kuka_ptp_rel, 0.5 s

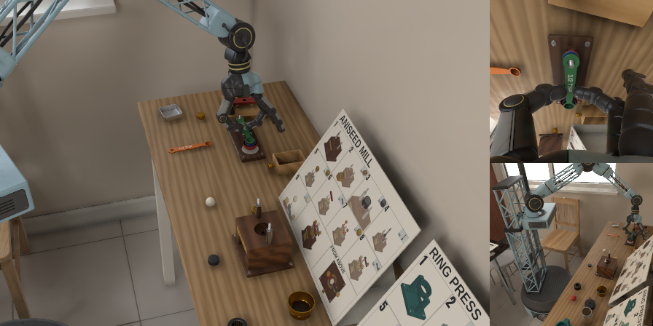R joints -26 60 -34 82 22 49 11, 828 1 48, -3 -23 -97, 93 -35 5, 9, tips 0 -19 159, 30 97 176, 0 13 160, -30 95 177. Torso joints 570. Camera -75 -1192 1156, 46 61 -64, 80 -59 1

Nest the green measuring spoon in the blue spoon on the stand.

PTP_REL {A1 -0.02, A2 -0.07, A3 -0.03, A4 -0.07, A5 -0.05, A6 0.14, A7 0.04}
GRIP(10.4)
SET_thumb({thumb_x 0.0, thumb_y -11.0, thumb_z 6.2})
SET_index({index_x 0.0, index_y 0.5, index_z 0.1})
SET_middle({middle_x 0.0, middle_y 15.8, middle_z 9.1})
